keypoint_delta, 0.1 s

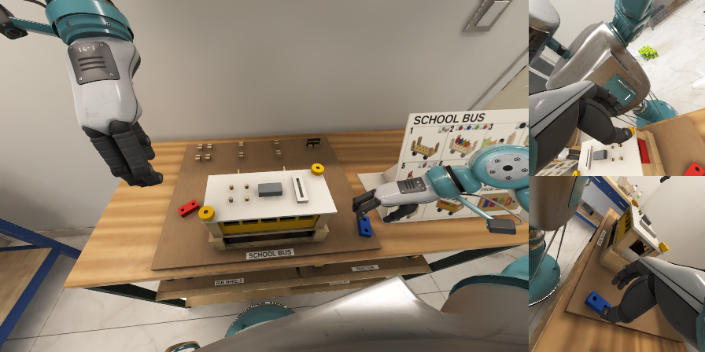R 271 398 204, -3 100 1, -98 -3 21, 50, tips 15 14 125, 24 79 125, 6 80 125. L -165 179 174, 0 100 -1, -42 1 91, 37, tips 15 -21 125, 24 -73 126, 6 -73 125. Base. Head -16 50. Camera 484, 0 77 64, 100 0 0

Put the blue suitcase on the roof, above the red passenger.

R500514500501500500501500501t500500500i500500500m500500500 L488497502486501497516501505t500501500i500500500m500499500 B500500500 E501500
